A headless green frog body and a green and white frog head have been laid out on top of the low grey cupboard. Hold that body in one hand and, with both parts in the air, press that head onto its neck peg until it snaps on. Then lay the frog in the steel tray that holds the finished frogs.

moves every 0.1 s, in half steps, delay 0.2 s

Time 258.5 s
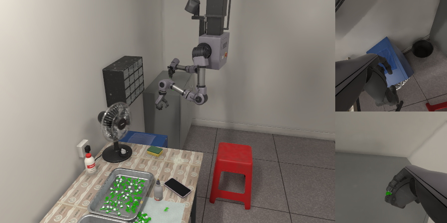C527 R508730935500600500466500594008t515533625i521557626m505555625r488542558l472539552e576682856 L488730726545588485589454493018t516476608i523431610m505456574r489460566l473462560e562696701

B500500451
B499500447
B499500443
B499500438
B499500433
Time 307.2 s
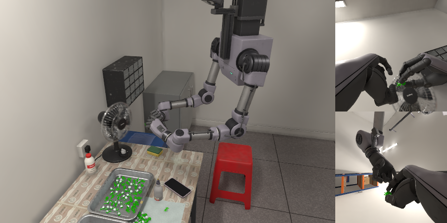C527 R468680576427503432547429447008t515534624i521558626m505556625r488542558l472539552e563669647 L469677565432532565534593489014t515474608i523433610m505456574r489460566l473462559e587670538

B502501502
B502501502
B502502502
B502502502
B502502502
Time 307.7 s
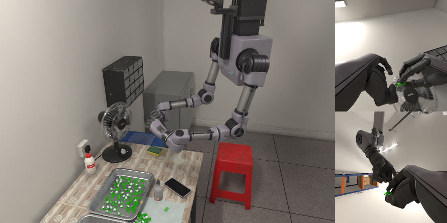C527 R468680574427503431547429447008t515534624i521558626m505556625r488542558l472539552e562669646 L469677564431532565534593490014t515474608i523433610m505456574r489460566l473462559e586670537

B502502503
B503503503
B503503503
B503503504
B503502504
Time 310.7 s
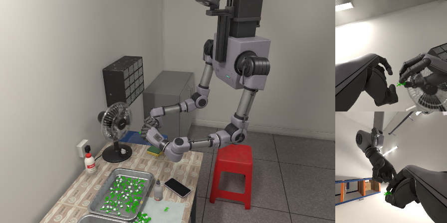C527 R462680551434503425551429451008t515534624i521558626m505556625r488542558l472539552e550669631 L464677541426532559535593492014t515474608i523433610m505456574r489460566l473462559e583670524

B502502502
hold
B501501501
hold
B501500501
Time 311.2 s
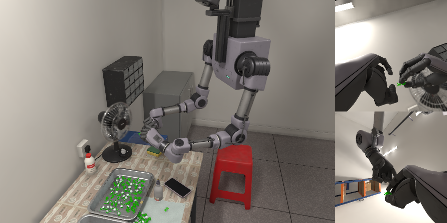C527 R462680548434503425552429452008t515534624i521558626m505556625r488542558l472539552e549669629 L463677538426532558535593493014t515474608i523433610m505456574r489460566l473462559e583670523

hold
B502501502
B505505506
B509508510
B507507508
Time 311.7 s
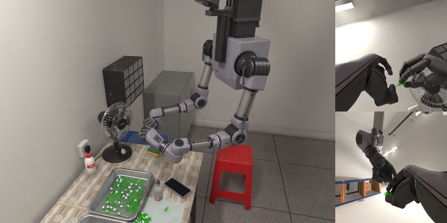C527 R461680548434503425552429452008t515534624i521558626m505556625r488542558l472539552e548669628 L463677538425532558535593493014t515474608i523433610m505456574r489460566l473462559e583670522

hold
B501501500
B501500501
B502501503
B503503504
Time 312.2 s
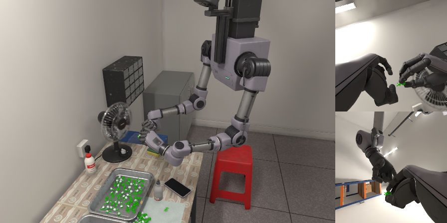C527 R461680542436503423553429453008t515534624i521558626m505556625r488542558l472539552e545669624 L462678532424532557535593494014t515474608i523433610m505456574r489460566l473462559e582670519

B504504504
B505504505
B505504506
B506505506
B506506506
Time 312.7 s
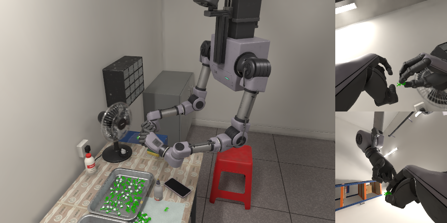C527 R460680538437503422553429454008t515534624i521558626m505556625r488542558l472539552e543669622 L462677528423532555535593494014t515474608i523433610m505456574r489460566l473462559e582670517

B507506507
B507506508
B507506509
Rt502509498m500497499 B508507509
B508507508
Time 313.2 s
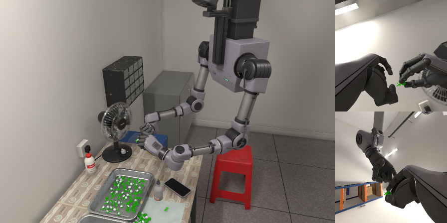C527 R459680530439503421555429455008t515534624i521558626m505556625r488542558l472539552e540669616 L461677521422532553535593495014t515474608i523433610m505456574r489460566l473462559e582670513

B508507508
B508507509
B508507509
B508507509
B508507509
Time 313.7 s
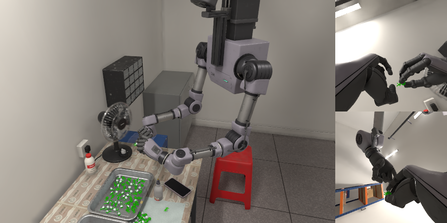C527 R458680521442503419556429457008t515534625i521558626m505555625r488542558l472539552e536669610 L460677511420532551535593496014t515474608i523433610m505456574r489460566l473462559e581670507

B507507508
B507506508
B507505507
B506505507
B505505506
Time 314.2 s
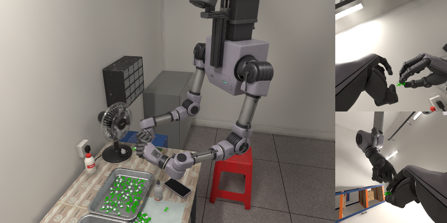C527 R457680512444503417557429459008t515534625i521558626m505555625r488542558l472539552e533669603 L460677502419532548536593497014t515474608i523433610m505456574r489460566l473462559e581670502

B505505505
B505504505
B504503504
B503502503
B502502502
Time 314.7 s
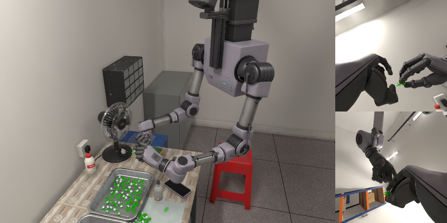C527 R457680506446503416558429460008t515534625i521558626m505555625r488542558l472539552e530669598 L460677496418532546536593498014t515474608i523433610m505456574r489460566l473462559e580670499

B501501502
hold
hold
B500501500
hold
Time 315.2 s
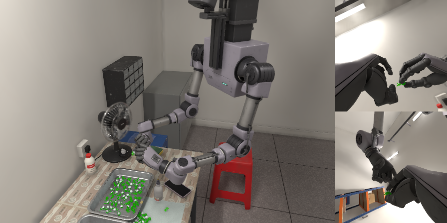C527 R457680503447503415559429461008t515534625i521558626m505555625r488542558l472539552e529669597 L460677494417532546536593498014t515474608i523433610m505456574r489460566l473462559e580670498

B501501501
B502501502
hold
B502501502
B502502502
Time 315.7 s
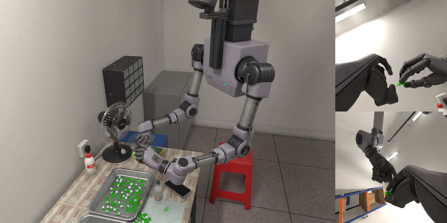C527 R457680503447503415559429461008t515534625i521558626m505555625r488542558l472539552e529669596 L460677493417532545536593499014t515474608i523433610m505456574r489460566l473462559e581670497

B502502502
B502502503
B503502503
B503503503
B503503503
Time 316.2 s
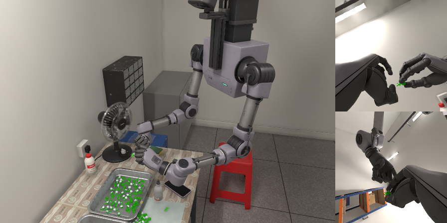C527 R456680500448503415559429461008t515534625i521558626m505555625r488542558l472539552e528669594 L460677491417532545536593499014t515474608i523433610m505456574r489460566l473462559e581670496

B503503504
B504503504
B504503504
B504503504
B503503504
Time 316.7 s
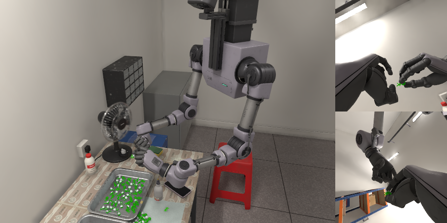C527 R456680496449503414560429462008t515534625i521558626m505555625r488542558l472539552e527669592 L460677487416532544536593499014t515474608i523433610m505456574r489460566l473462559e580670494

B504503504
B504504504
B504504505
B504503505
B504503504
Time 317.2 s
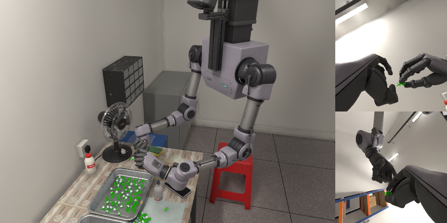C527 R456680492450503413560429463008t515534625i521558626m505555625r488542558l472539552e525669588 L460677483415532542536593500014t515474608i523433610m505456574r489460566l473462559e580670491

B504504504
B504504505
B504504505
B504503504
B504503504
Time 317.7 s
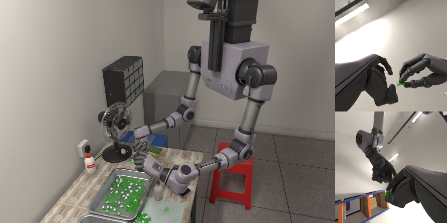C527 R457680487452503412561429464008t515534625i521558626m505555625r488542558l472539552e524669584 L460677477415532541536593500014t515474608i523433610m505456574r489460566l473462559e581670488

B504503504
B504503504
B504503504
B503503504
B503503504
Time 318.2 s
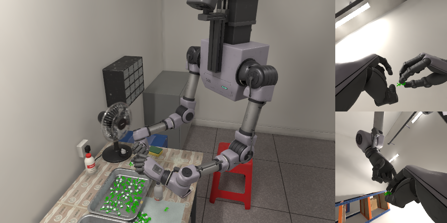C527 R457680482453503412561429465008t515534625i521558626m505555625r488542558l472539552e522669581 L460677473414532540536593501014t515474608i523433610m505456574r489460566l473462559e581670486

B503503504
B503503503
B503503503
B503502503
B502502503
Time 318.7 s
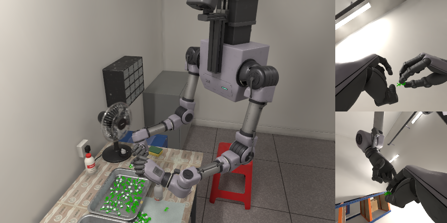C527 R457680478455503411562429466008t515534625i521558626m505555625r488542558l472539552e521669578 L461677469413532538536593501014t515474608i523433610m505456574r489460566l473462559e581670484

B502502502
B502501502
B502501502
hold
B501501501
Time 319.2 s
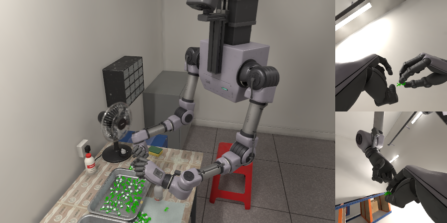C527 R457680476455503411562429467008t515534625i521558626m505555625r488542558l472539552e520669576 L461677466413532537536593502014t515474608i523433610m505456574r489460566l473462559e581670482

hold
hold
B501501500
B506505506
B516514518
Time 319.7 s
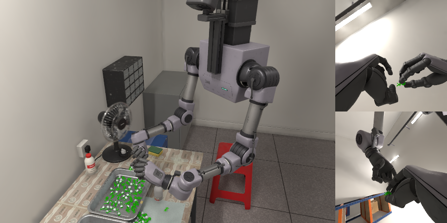C527 R457680475456503410562429467008t515534625i521558626m505555625r488542558l472539552e520669575 L461677466413532537536593502014t515474608i523433610m505456574r489460566l473462559e581670482

B526524530
B531529534
B528526531
B518516520
hold
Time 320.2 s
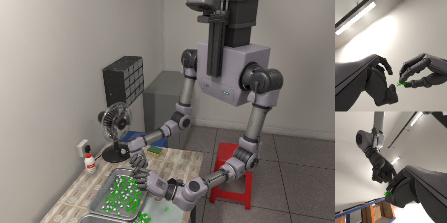C527 R459680453463503407565429472008t515534625i521558626m505555625r488542558l472539552e515669558 L464677445410532530535593505014t515474608i523433610m505456574r489460566l473462559e582670470

hold
hold
hold
hold
hold
